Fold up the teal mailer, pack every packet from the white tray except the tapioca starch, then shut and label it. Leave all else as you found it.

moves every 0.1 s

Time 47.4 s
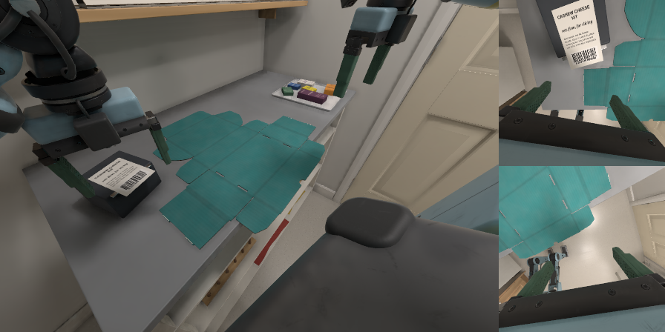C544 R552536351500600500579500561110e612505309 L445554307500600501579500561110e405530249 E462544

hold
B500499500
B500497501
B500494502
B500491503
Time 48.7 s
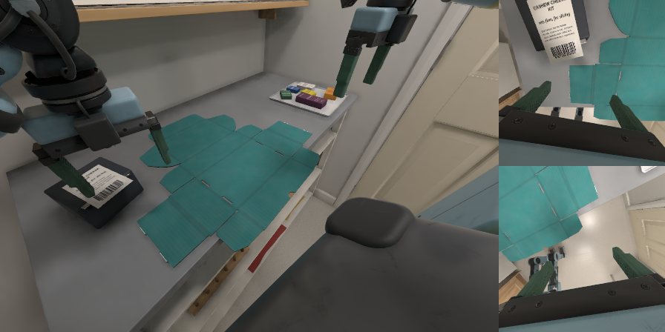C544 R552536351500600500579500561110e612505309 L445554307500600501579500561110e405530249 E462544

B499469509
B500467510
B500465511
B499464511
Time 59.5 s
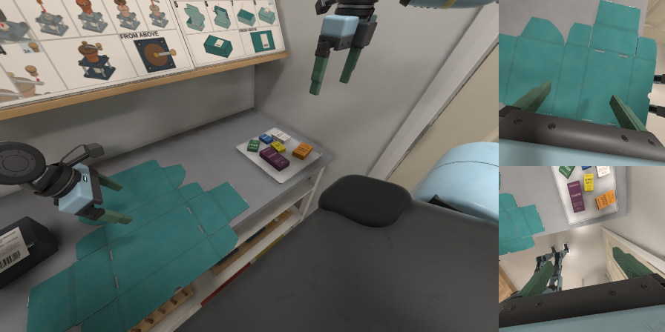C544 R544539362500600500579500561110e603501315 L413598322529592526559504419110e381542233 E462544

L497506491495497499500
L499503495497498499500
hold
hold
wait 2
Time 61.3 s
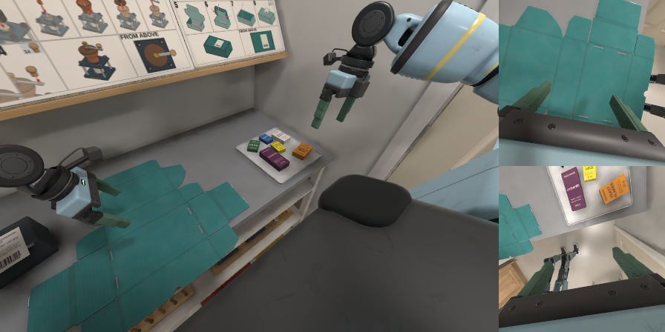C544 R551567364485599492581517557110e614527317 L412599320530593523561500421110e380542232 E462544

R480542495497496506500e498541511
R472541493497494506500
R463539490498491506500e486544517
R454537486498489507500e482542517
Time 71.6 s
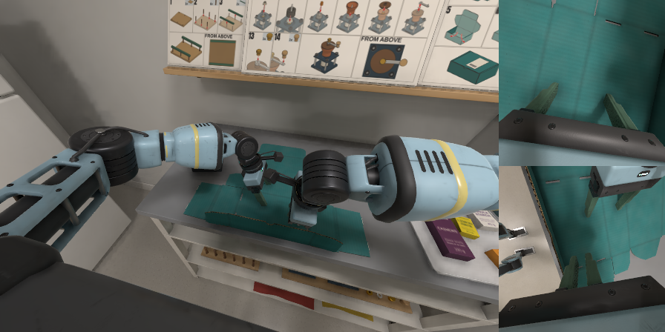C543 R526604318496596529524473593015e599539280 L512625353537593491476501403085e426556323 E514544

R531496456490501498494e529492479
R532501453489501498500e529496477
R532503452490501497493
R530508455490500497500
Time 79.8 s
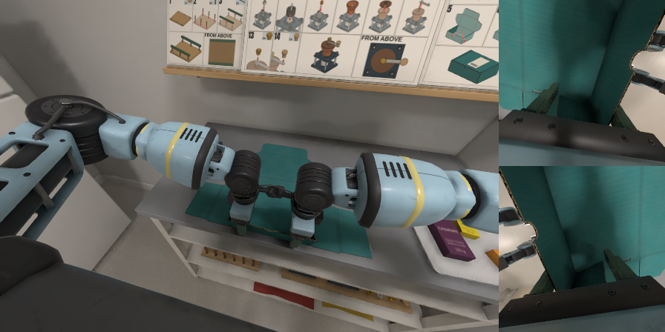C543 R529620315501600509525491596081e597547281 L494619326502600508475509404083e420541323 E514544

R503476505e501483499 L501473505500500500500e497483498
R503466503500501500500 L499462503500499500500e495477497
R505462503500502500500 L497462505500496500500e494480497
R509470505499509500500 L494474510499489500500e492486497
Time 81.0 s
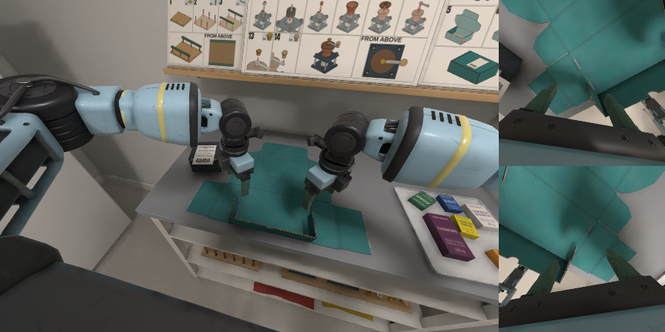C543 R545602328500600501587499549088e602538277 L487601345499600501553501415087e415533321 E514544

R517507521499528502500 L495507527499471499500
R516512524500528502503 L497513530499471499504
R515516527500529502500 L500517531499472499500
R514520527500529502504 L501519531500472499504e514511503
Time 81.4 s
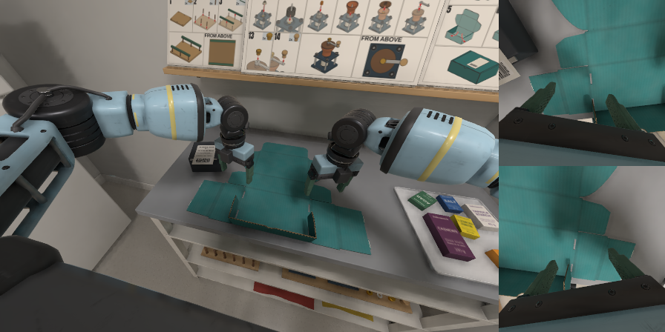C543 R552607339497600500600503507095e600542278 L486606358501600498584498446095e418537322 E514544

R512521526500529501500 L501521528500472499500e515511503
R510525520500522501500 L501525522500478499500e513514502
R506532513500512501500 L500532514500489499500e511519502
R503534507 L500533507
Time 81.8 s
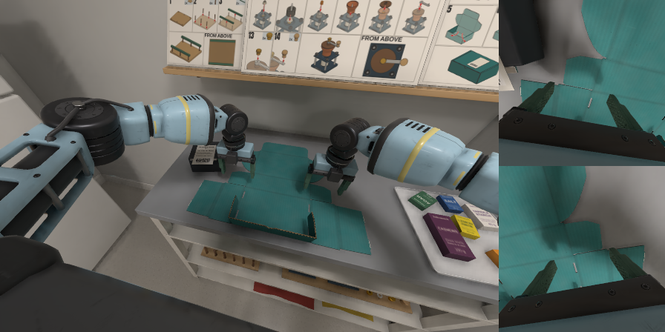C543 R557618348495600500597504475099e596549281 L486617367503600498597496474099e425544323 E514544

R501531502 L500530502501500500500
R500523500e497509500 L500522500
R500514499 L500514500
R500507500 L500508500
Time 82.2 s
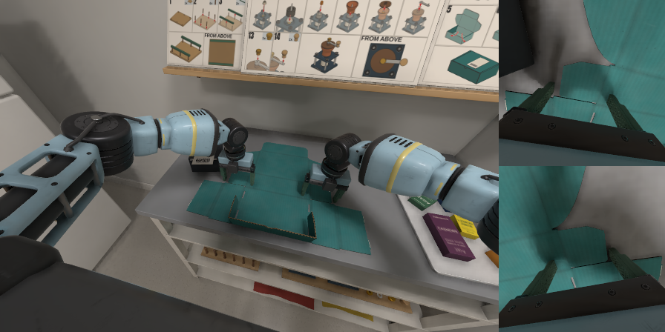C543 R557628348496600501597504475099e594554282 L486626368503600499597497475098e426549323 E514544

R500505500
R500505500500500500500
hold
L500506499499500499500
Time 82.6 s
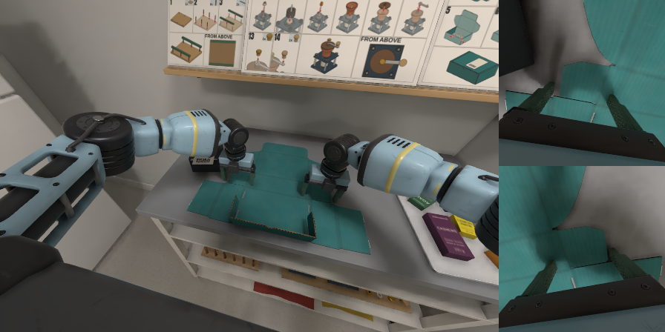C543 R557628349497600501597503475099e593554283 L486627369503600500597497475098e427549324 E514544

R501504502 L501505501
R502502507 L504503505
R501501510500501501500 L508501507
R498501510 L510500507
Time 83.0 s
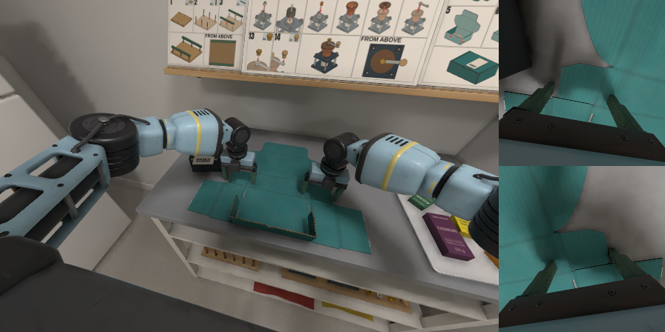C543 R557628351496600501596504474099e592554283 L488626370503600499597497475099e429550324 E514544

R494501508 L511500504500501499500
R491501505 L511500501
R491501503 L510500499
R491501502 L510500497
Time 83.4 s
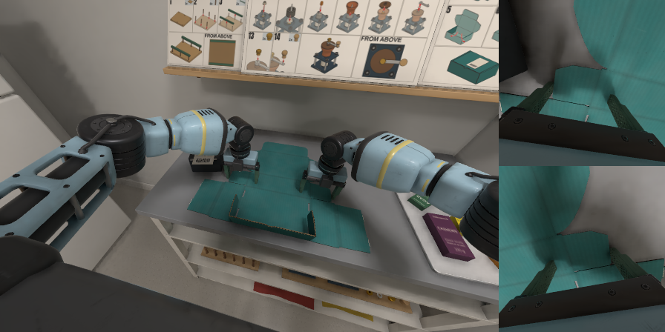C543 R557628352497600501596503473101e590554284 L490626371502600499597498475101e432550324 E514544

R491498502 L510497497
R490493502 L510492497
R488486502 L511486497
R485480502501499503507 L513481495499501497507
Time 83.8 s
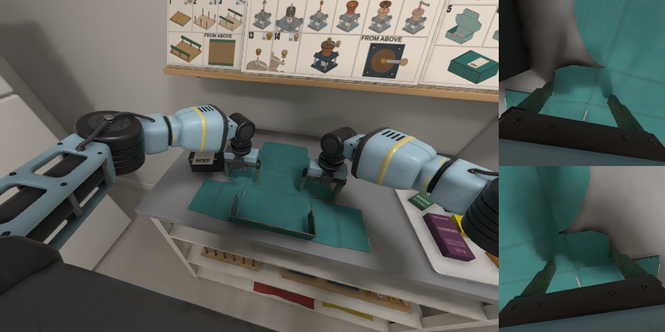C543 R556624352499600500596501473102e589553284 L490622371501600500597499475102e432549324 E514544

R481479503 L518479494e505488500
R477480504501499505500 L522480493499501496500e507488500
R474482505502499508500 L525483492498501493500
R472485505503499511500 L527485492497501488500
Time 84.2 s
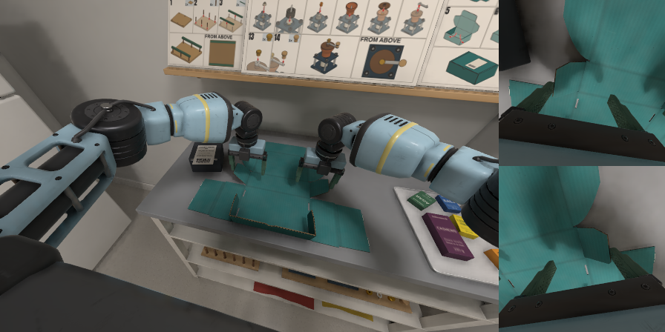C543 R551614354496600502596505474101e587549286 L496612370503600499597497475101e435544324 E514544

R471489506503499514490e502499500 L528489492496501486490
R471494506503499516500 L527494492495501485500
R474501505503499516478 L525501493495501485479
R480509504503500515500 L518508495495500485500
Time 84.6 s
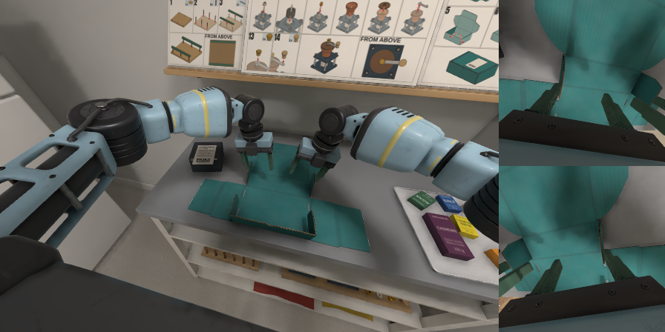C543 R541608357479598506594522475071e587547286 L506607367520598495594479475071e434543324 E514544

R487516502502500512473 L511515496496500488473
R493524501501500508500 L505523498497500493500
R494523502501500505477 L505524499499500496477
R497520501 L504520499e503509499
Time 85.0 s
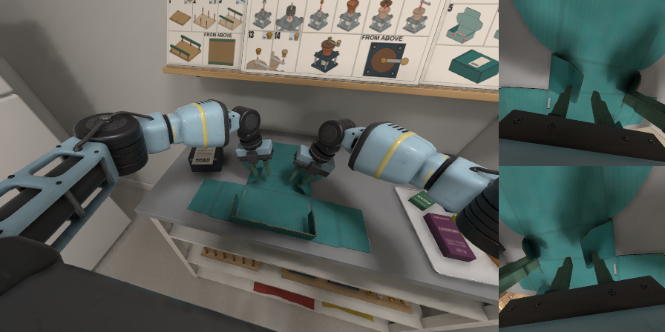C544 R537616357470595508592531476032e588553284 L509615365529595492592470475032e432549323 E514544

R496521500500500501494 L503522498500500499493e505509499
R495522501 L504522498
R496518501 L504517499
L502508500
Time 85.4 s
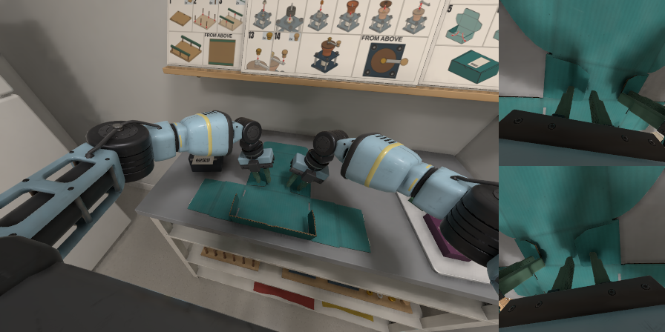C544 R536624357470595508592531476031e586558285 L510623365529595492592470476029e435553323 E514544

R500502500
hold
R500494500 L500493500
R500480500 L500480500
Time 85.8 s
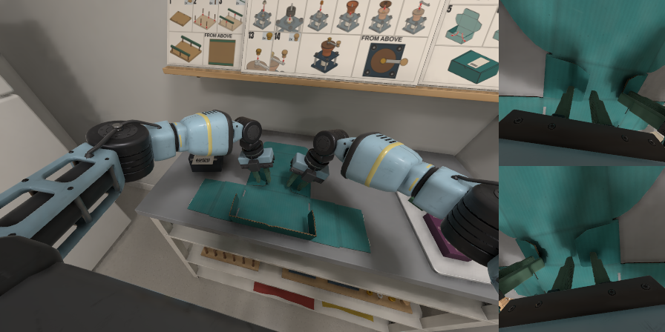C544 R536622357470595508592531475031e586558285 L510620365529595492592470476030e435553323 E514544

R500466500e506480500 L500467501
R501462498e506477500 L499463500
R509463495499500495503 L492468504500500504503
R521469489497500488500 L480477510502500512500
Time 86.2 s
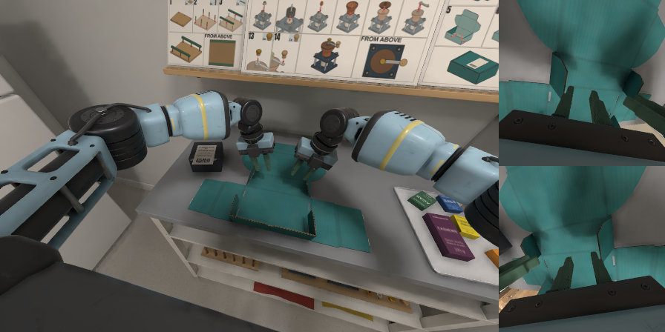C543 R539606356475597507593526475034e589549285 L508606367525597493593474475033e433546324 E514544

R530475484495500482500 L471487515503501518506
R533479481494500480500 L466494518504501521500e516484499
R527486485495500484500 L473499514503500517500
R514494493498500492500 L487499507502500509500
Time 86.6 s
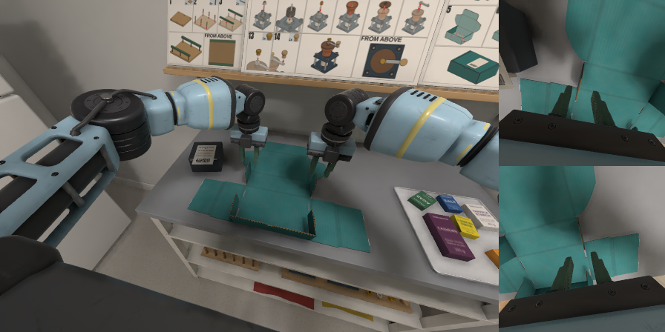C543 R550599349499600500597502474034e591539284 L496604373500600498597500474036e438539323 E514544

R503500499499500497503 L496500502
hold
R499500500
hold
hold
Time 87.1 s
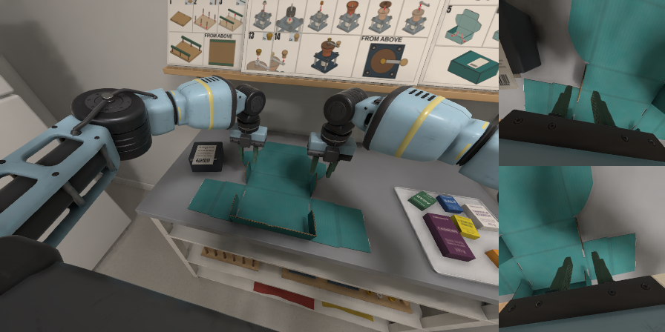C543 R551599349500600500597500474037e591539284 L495604373499600498597501474036e439539323 E514544

L501501500
hold
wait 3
R500501499
R499501498
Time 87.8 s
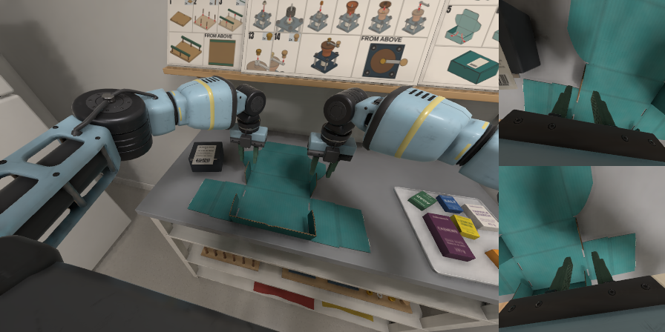C543 R551599349500600500597500474037e591539284 L496604373499600498597501474036e439539323 E514544

R500501499
hold
hold
L500509501
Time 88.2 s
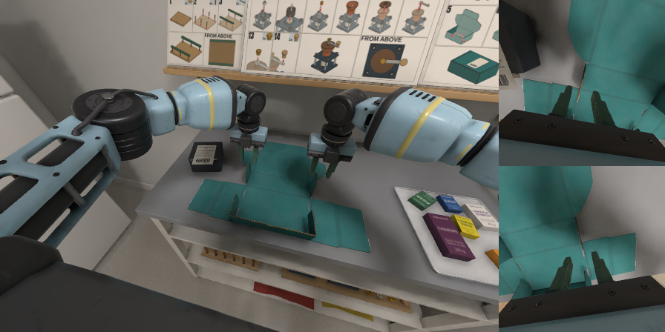C543 R551599348500600500597500474037e591539284 L496604373499600498597501474036e439539323 E514544

L501519502
L501524502
L501523502
L501522502
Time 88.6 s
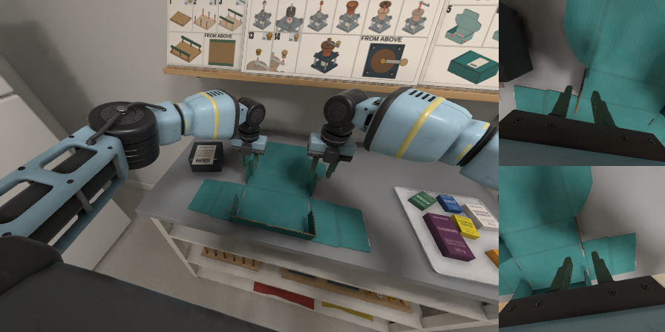C543 R550599348500600500597500474037e591539284 L496614374499600498597501474036e441545323 E514544

L502520502
L501512502
L500504501
hold
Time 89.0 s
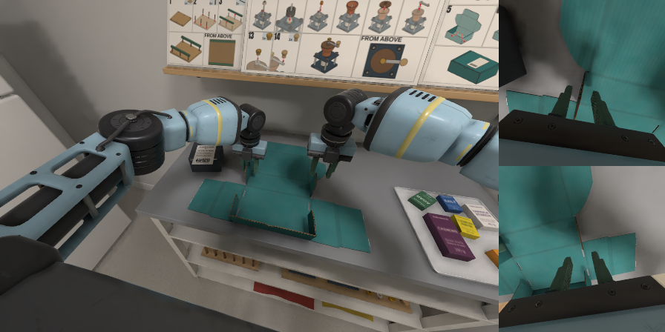C543 R550599348500600500597500474037e591539284 L496618374499600498597501474036e443548323 E514544

L500501499500500500464
hold
L500500500
hold
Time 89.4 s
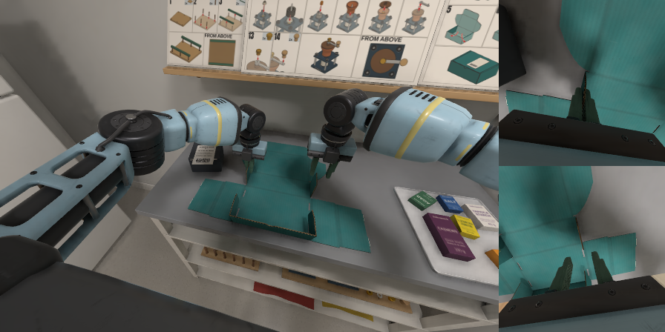C543 R550599348500600500597500474037e591539284 L496618374499600498597501474003e443548323 E514544

L500499500501500499500
L499497499507500498500e482489502
L498495496514500497500
L498494494518500496500
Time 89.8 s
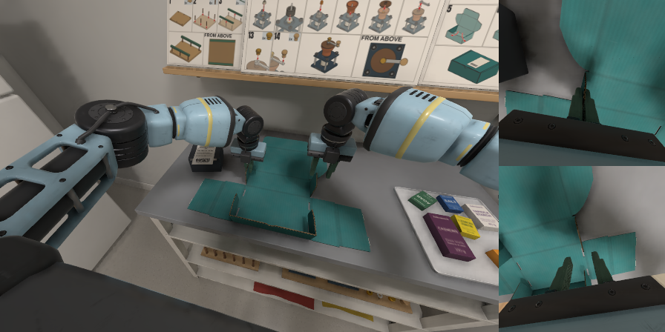C543 R550599348500600500597500474037e591539284 L496617373502599512597501474002e436544324 E514544

L498494493519500495500
L498495493518501495500
L498496493518501495500
L498497493519501495500
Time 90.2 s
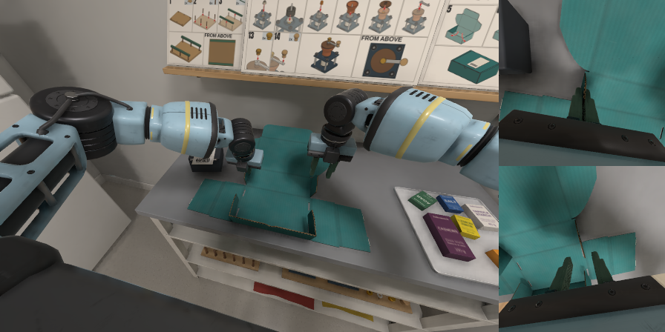C543 R550599348500600500597500474037e591539284 L495614370510592538597501474002e423538323 E514544

R500501500 L498497492519500495500
R500509501497500501500 L498498492519500495500e488499498
R500519502492500502500 L498498493518501495500e490502498
R501524504490500503500 L499500495511501497500
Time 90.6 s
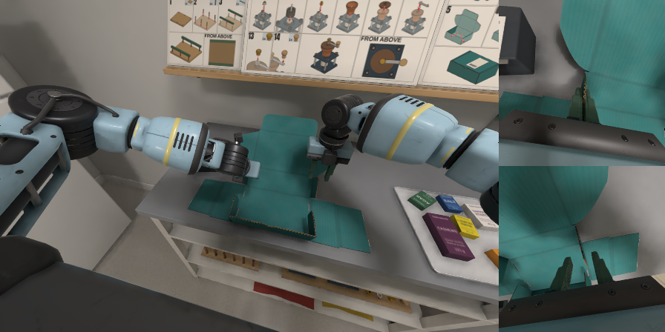C543 R551604349498600492597500474037e588542285 L494613367517578560596500474002e417538322 E514544

R500525504490500503500 L500501499504500499500
R501525503490500502500
R501522503491500502500
R500514502494500502500 L500501501501500500500
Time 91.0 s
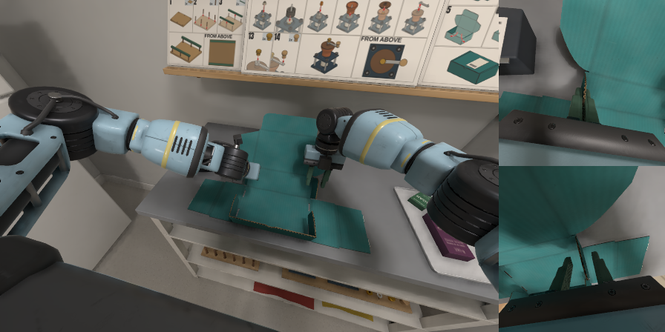C543 R551614351494598479597500474037e577550289 L494613367517577561597500474002e417538322 E514544

hold
hold
R501499500501500499463
hold
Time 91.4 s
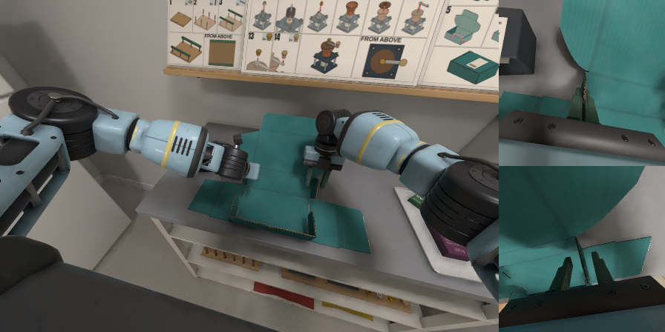C543 R551615351494597478597500474030e575551290 L494613367517577561597500474002e416538322 E514544

R500500501
hold
hold
hold
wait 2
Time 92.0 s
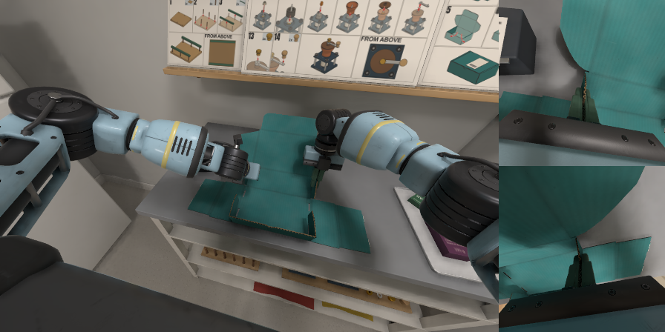C543 R551615351494597478597500474003e575551290 L494613367517577561597500474002e417538322 E514544

L500501501501500500524
hold
hold
hold
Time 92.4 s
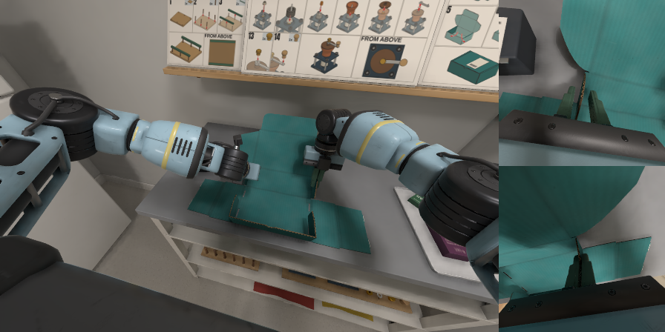C543 R551615351494597478597500474002e575551290 L494613367517577562597500474026e417538322 E514544

L499495496
L496484487
R500500499503500499500 L495476480500501501506
R499500497509500497500e527491493 L495477479499503502500
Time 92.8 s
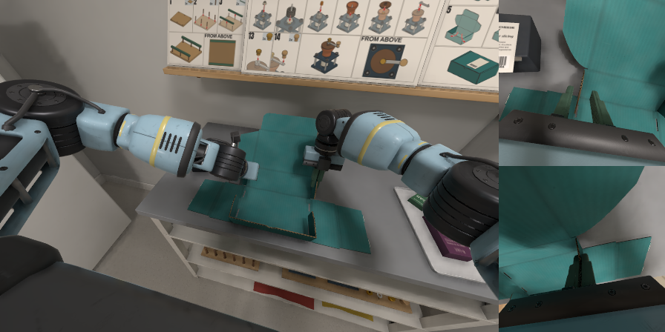C543 R551614350495598480597500474003e576551289 L493606360517577562596501472032e414535321 E514544

R500500495514500496500 L496482482497507503507e489483495
R500500494516500496500 L498489487495515506500e489482494
R499500493517500496500 L499496491493521508507e491483494
R499501493517500495500 L499499493492524509500e494486495
